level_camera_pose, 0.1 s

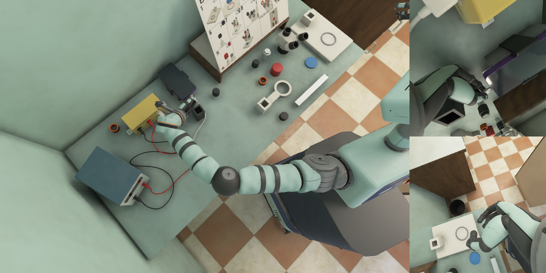R 686 678 653, -61 60 52, 71 70 2, 12, tips 14 22 91, 14 56 91, 5 37 62. L -38 896 405, 54 5 84, 2 -100 5, 2, tips 14 -30 105, 18 -45 106, 4 -45 105. Base. Camera 940, 1 96 26, 100 -1 0
R671670413439560552571570502012t500500500i500500500m500500500 L490724351554505584502400505002t500500500i500500500m500500500 B500500500

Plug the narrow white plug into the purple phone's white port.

L490724351554505584502400505000t504490497i499507497m500503498
